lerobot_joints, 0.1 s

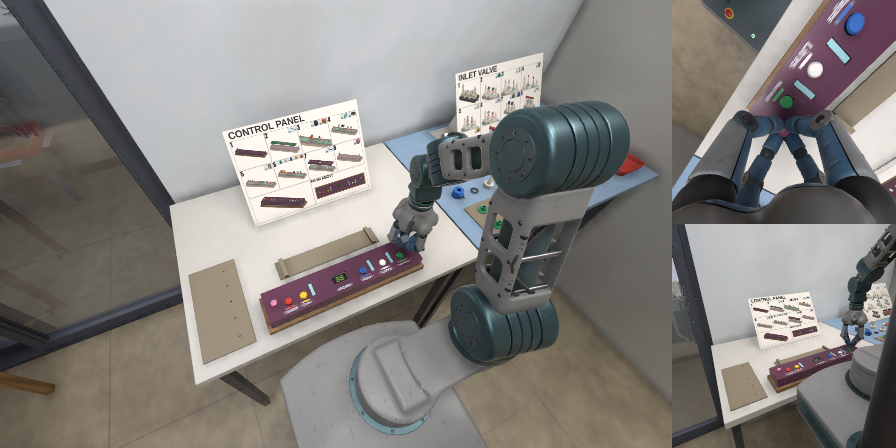R joints 89 -78 14 129 0 37 -7, 356 -224 84, 0 0 -100, 100 -7 0, 11, tips 0 -14 157, 15 0 157, 0 15 157, -16 0 157. Torso joints 595. Base. Head -23 52. Camera 9 134 759, 56 -24 -79, -39 -92 0
{"j1.pos": 89.2, "j2.pos": -77.8, "j3.pos": 14.0, "j4.pos": 128.9, "j5.pos": -0.2, "j6.pos": 37.2, "j7.pos": -7.0, "grip.pos": 7, "thumb_x.pos": 0.0, "thumb_y.pos": -14.3, "thumb_z.pos": 157.2, "index_x.pos": 14.6, "index_y.pos": 0.0, "index_z.pos": 156.6, "middle_x.pos": 0.0, "middle_y.pos": 15.5, "middle_z.pos": 157.4, "ring_x.pos": -15.6, "ring_y.pos": 0.0, "ring_z.pos": 157.0, "t1.pos": 594.6, "forward.pos": 0.0, "left.pos": 0.0, "turn_left.pos": 0.0, "pan.pos": -22.7, "tilt.pos": 52.4}

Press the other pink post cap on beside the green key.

{"j1.pos": 92.3, "j2.pos": -81.2, "j3.pos": 16.3, "j4.pos": 126.8, "j5.pos": -0.2, "j6.pos": 36.9, "j7.pos": -6.8, "grip.pos": 0, "thumb_x.pos": 0.0, "thumb_y.pos": -6.9, "thumb_z.pos": 152.9, "index_x.pos": 4.5, "index_y.pos": 1.0, "index_z.pos": 151.6, "middle_x.pos": -1.0, "middle_y.pos": 2.5, "middle_z.pos": 150.3, "ring_x.pos": -3.7, "ring_y.pos": 1.0, "ring_z.pos": 151.0, "t1.pos": 594.3, "forward.pos": -0.1, "left.pos": 0.0, "turn_left.pos": 0.0, "pan.pos": -22.6, "tilt.pos": 52.4}
